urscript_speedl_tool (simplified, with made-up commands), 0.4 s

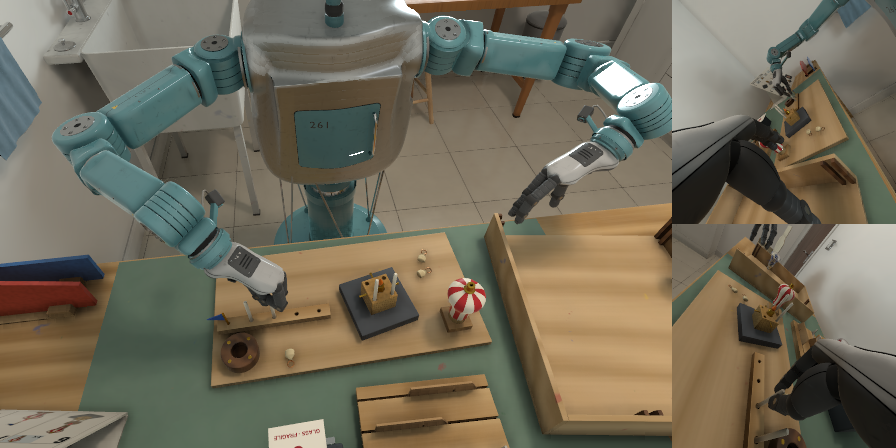R -116 587 333, 5 100 -1, 93 -5 -36, 0, tips 15 37 125, 16 57 126, 6 43 74. L 363 535 496, -23 97 -12, 84 26 47, 96, tips 15 12 123, 21 -106 124, 4 -106 125. Base. Camera 668, -1 76 65, 100 1 0

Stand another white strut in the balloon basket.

right: speedl(in_tool([0.000, 0.000, -0.007, 0.00, 0.00, 0.00]), a=5)
right: rq_move(255)
right: set_thumb([0.002, 0.011, -0.006])
right: set_index([0.002, -0.012, -0.006])
right: set_middle([0.001, 0.000, -0.004])
left: speedl(in_tool([0.000, 0.000, 0.000, 0.00, 0.00, 0.00]), a=5)
left: rq_move(0)
left: set_thumb([0.000, 0.000, 0.000])
left: set_index([0.000, 0.000, 0.000])
left: set_middle([0.000, 0.000, 0.000])
set_base([0.000, 0.000, 0.000])
